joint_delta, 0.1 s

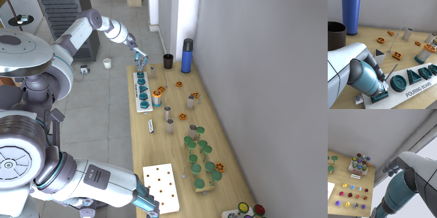R joints 127 90 -49 121 -87 113 -137, 406 -499 1447, 0 0 -100, 96 -27 0, 119, tips 21 -14 152, 30 130 154, 6 130 155. L joints -42 112 -7 58 27 75 111, 502 729 922, -20 -71 -68, -98 19 9, 0, tips 21 -44 154, 25 -63 154, 9 -55 83. Torso joints 499. Base. Camera 473 -688 1931, 10 68 -72, 99 -15 0

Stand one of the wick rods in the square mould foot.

R501500501501501501501500t500500500i500500500 L469517509482495513511500t502492498i500501499m500501501 B500500500
